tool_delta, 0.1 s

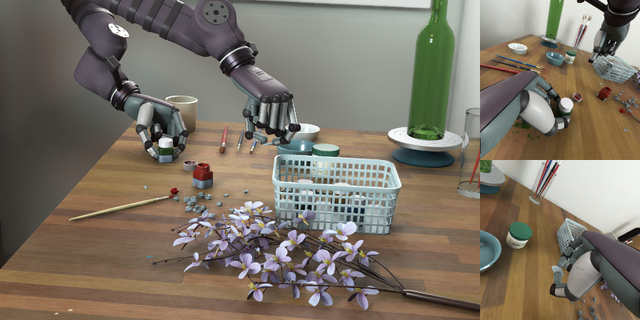R 69 405 1374, 6 100 -8, 81 -10 -58, 2, tips 16 27 122, 17 53 123, 7 36 70, -9 34 62, -22 34 55. L -129 456 1486, 22 63 -74, -96 0 -29, 8, tips 14 -25 139, 14 -60 140, 7 -38 66, -9 -36 57, -23 -36 52. Camera 473, 1 30 95, 100 -4 0

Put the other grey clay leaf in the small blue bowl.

R541495495492499479498t500502498i501496498m500500500r500499500l500499501 L499500500500500500492t502470489i506529487m500500500r500500500l500500500
